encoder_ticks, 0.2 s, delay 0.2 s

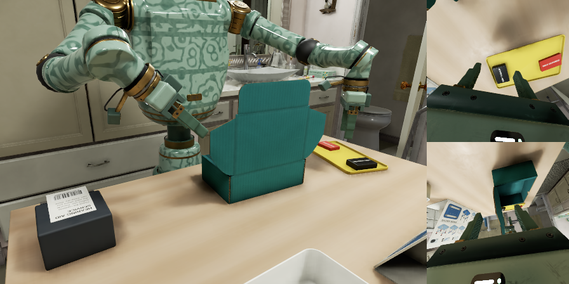R joints 50 38 -33 78 124 -102 -34, 537 -205 209, 5 71 -70, -100 6 -1, 70. L joints 64 35 -59 69 100 -112 106, 557 296 126, -2 0 -100, -68 73 1, 71. Torso joints 388. Base. Camera 1047 -460 372, -81 49 -33, 51 86 0
2617,2475,1671,2939,3459,883,1667,70,2776,2449,1373,2828,3185,775,3253,71,388,0,0,2048

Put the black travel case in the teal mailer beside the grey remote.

2618,2476,1671,2939,3461,882,1667,70,2765,2443,1387,2684,3122,870,3407,72,387,0,0,2048
